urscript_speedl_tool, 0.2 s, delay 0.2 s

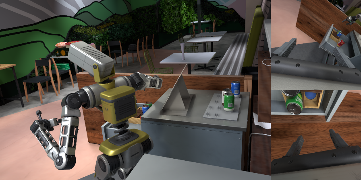R -28 684 2117, 7 78 62, -100 0 10, 77. L -574 629 1427, 18 33 93, 96 -25 -10, 110. Base. Camera 950, -3 31 95, 100 10 0

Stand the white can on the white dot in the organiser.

speedl(in_tool([-0.146, 0.050, -0.184, -0.06, 0.18, -0.09]), a=5) # right
rq_move(76) # right
speedl(in_tool([0.000, 0.000, 0.000, 0.00, 0.00, 0.00]), a=5) # left
rq_move(0) # left
set_base([0.000, 0.000, 0.00])
